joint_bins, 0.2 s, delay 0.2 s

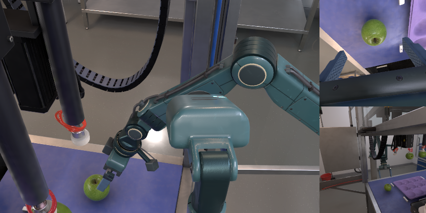R joints -40 52 88 0 15 0, 472 403 142, 31 27 -91, -65 76 0, 110. Camera -90 626 929, 60 -42 -68, -56 -83 1

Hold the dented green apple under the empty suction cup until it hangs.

128 130 126 128 128 128 255
